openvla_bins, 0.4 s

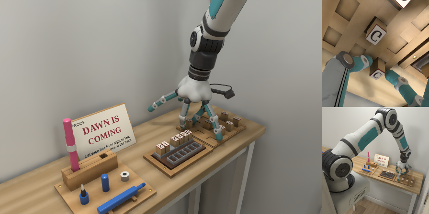R 81 43 782, -15 86 49, -89 9 -44, 93, tips 0 -21 147, 110 -36 130, 14 20 147, -69 95 130, -112 -36 129. Base. Camera 420, 1 -89 -45

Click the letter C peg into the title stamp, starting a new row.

128 118 122 128 128 128 158 128 125 126 128 128 128 128 128 128 128 128 128 128 128 128 128 128 128
